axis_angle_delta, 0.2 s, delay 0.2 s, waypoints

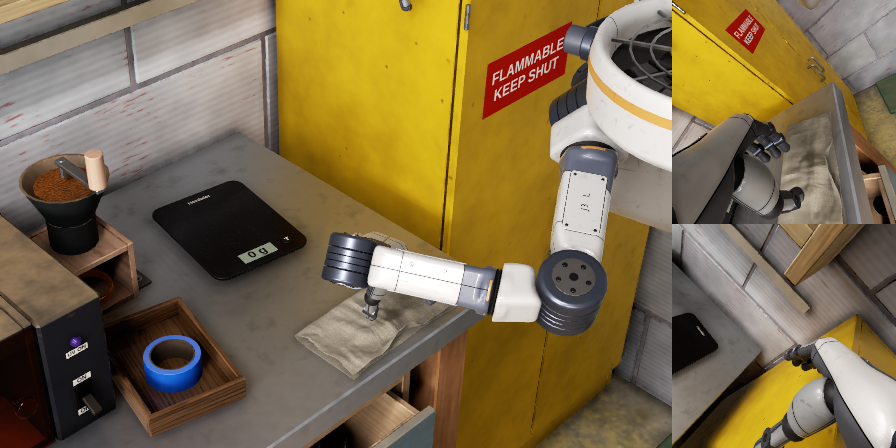R 462 80 357, 0 0 -100, 100 0 0, 96, tips 15 -12 123, 21 106 124, 4 106 125, -13 107 122, -28 104 102. L 244 389 80, 18 -18 -97, -15 97 -21, 46, tips 15 -16 124, 21 -77 125, 4 -77 125, -13 -78 121, -28 -80 110. Camera -358 1417 1081, 44 -67 -59, -83 -56 1

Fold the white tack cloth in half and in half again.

right position: 0.0 0.0 0.0
left position: 0.7 0.2 0.1; rotation: 0.51 0.28 -0.81 8.6; thumb: 0.0 0.0 0.0; index: 0.0 -0.1 0.0; middle: 0.0 0.0 0.0; ring: 0.0 0.0 0.0; little: 0.0 0.0 0.0
